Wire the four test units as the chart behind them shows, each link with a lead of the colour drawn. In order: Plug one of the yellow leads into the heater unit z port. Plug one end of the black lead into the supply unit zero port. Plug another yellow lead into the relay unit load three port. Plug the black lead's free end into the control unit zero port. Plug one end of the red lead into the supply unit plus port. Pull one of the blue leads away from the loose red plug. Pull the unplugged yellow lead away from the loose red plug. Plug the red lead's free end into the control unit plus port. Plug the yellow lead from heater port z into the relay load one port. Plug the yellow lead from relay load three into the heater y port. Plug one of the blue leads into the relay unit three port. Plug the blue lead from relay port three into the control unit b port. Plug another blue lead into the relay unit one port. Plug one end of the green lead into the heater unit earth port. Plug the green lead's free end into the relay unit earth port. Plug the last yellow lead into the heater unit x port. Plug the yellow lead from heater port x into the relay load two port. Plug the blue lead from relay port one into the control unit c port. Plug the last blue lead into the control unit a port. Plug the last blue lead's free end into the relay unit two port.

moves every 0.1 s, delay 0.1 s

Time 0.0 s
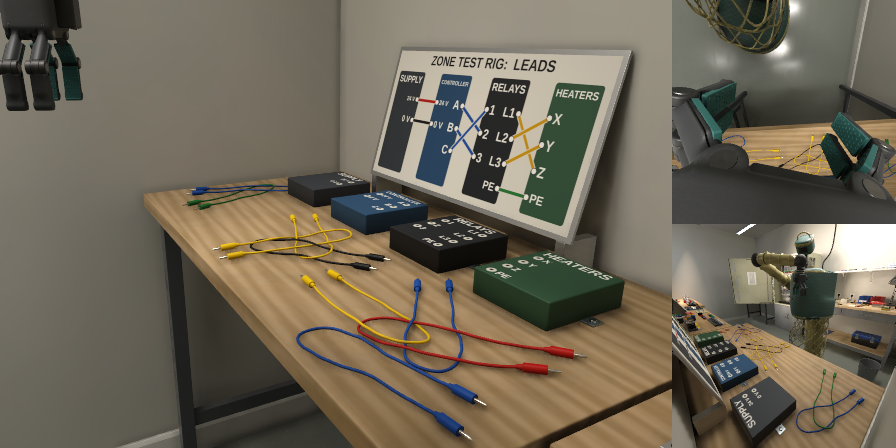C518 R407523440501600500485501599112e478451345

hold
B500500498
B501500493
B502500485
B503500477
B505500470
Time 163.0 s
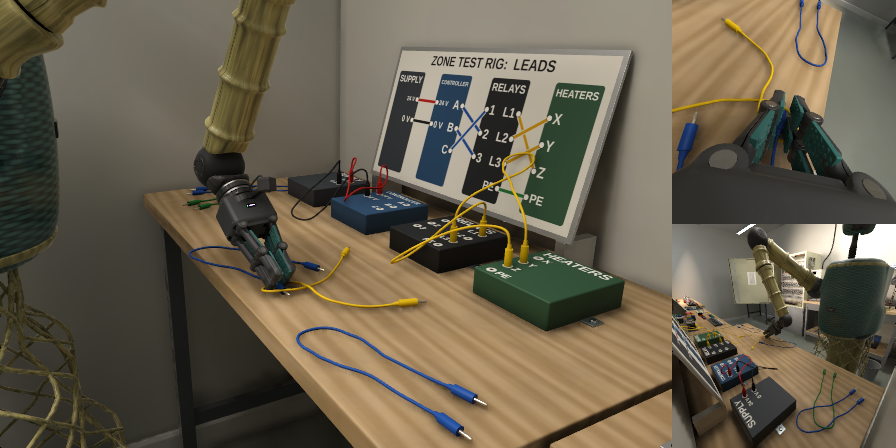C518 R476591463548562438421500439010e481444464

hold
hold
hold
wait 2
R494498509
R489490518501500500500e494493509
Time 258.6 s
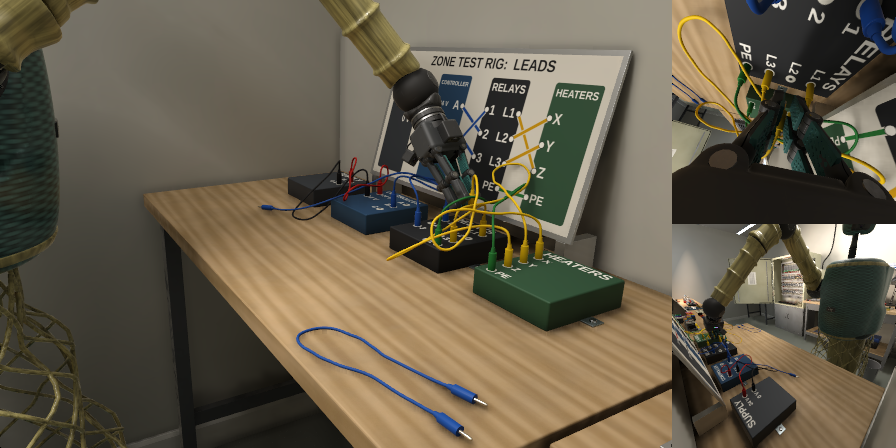C518 R556570499532575442587500549010e455440513

R500506500
hold
hold
R499501500
hold
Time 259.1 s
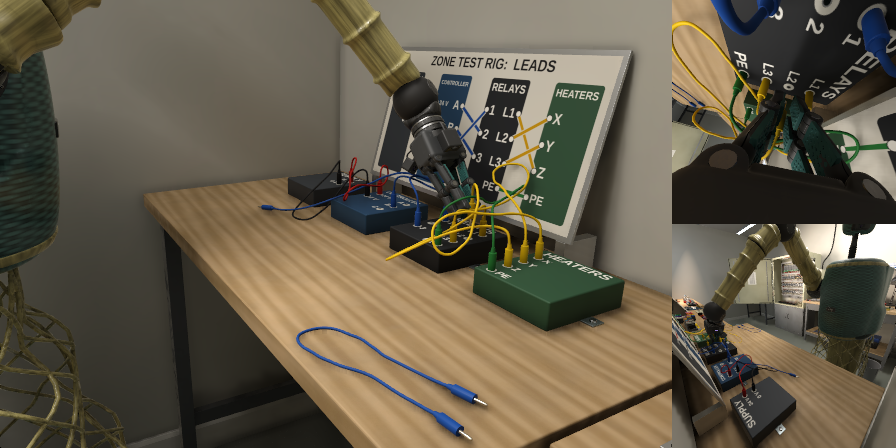C518 R556573499533575442587500549010e456442514

hold
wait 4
R500500499
hold
hold
hold
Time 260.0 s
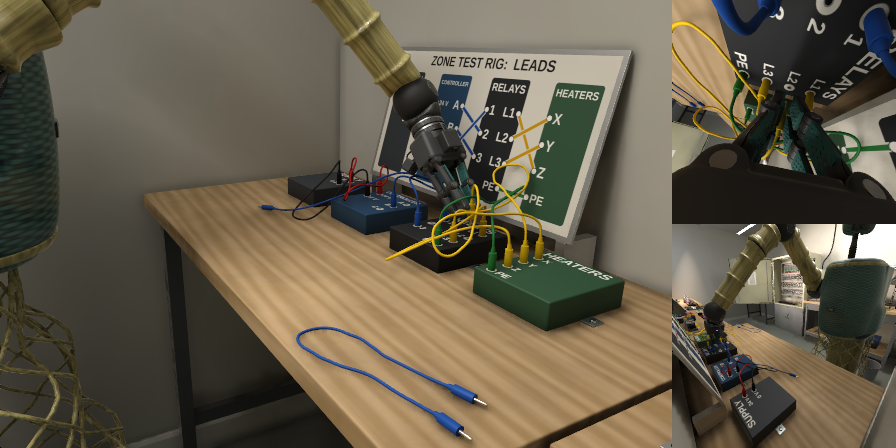C518 R556573499533575442587500549010e456442514

R500506502
R500511503
R500512502
R500509501
R499507500
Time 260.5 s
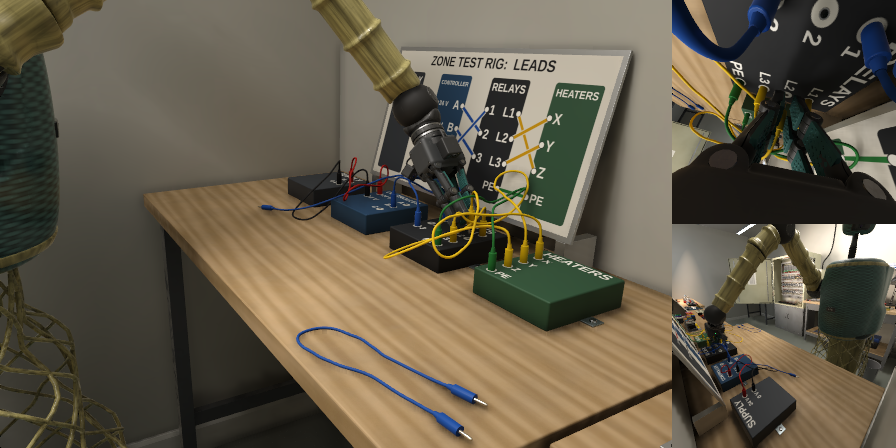C518 R556577500532574442587500549010e457445515

R499506500
R500505500
R500504499
R500502499
Re501500498
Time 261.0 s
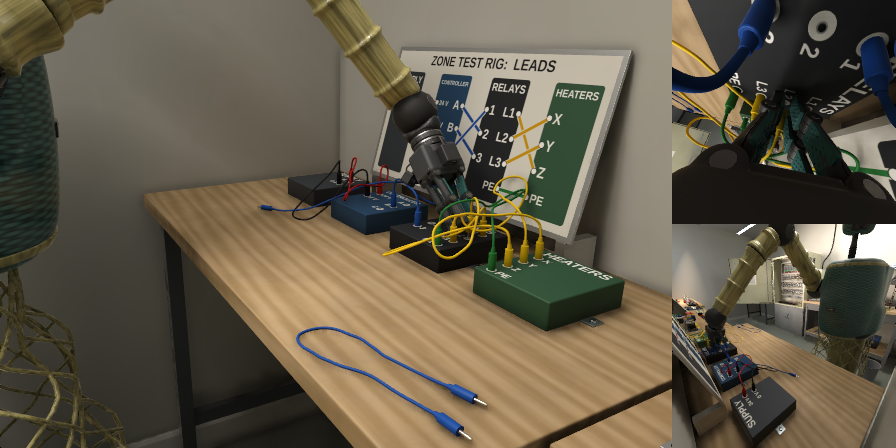C518 R556580500532575442587500549010e457447516

hold
hold
hold
R500501500505500503500
R499501500511500506500
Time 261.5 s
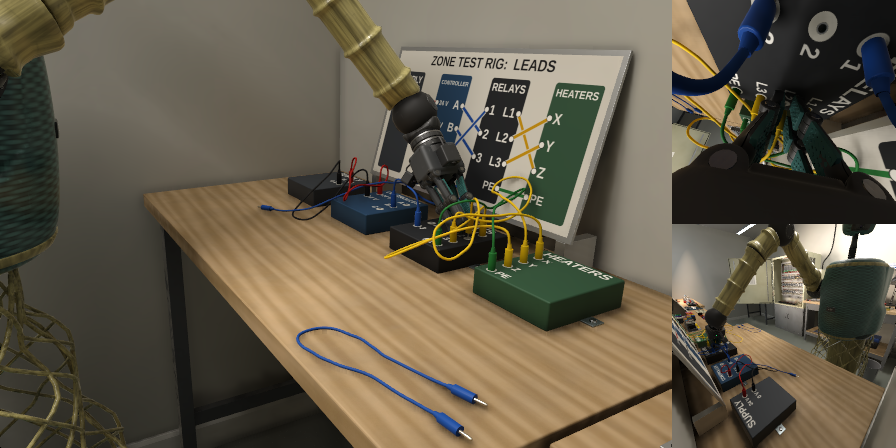C518 R556580500532575442587500549010e458447516

R499501500516500509500e523478446
R498500501518500511500
R499500501520500512500
R499499500521500512500
R500499500520500511500
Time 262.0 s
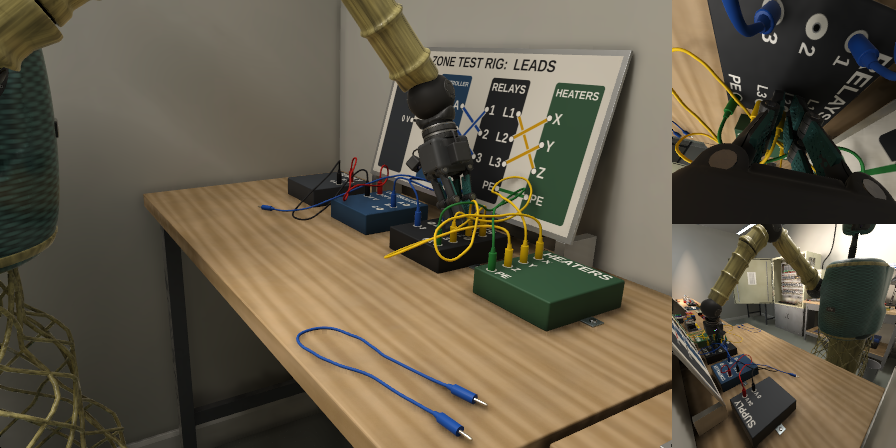C518 R555579500520591464587500549011e468437490

R500501500517499510500e523503432
R500505500510500506500
R499509501505500503500
R499512502
R499513501
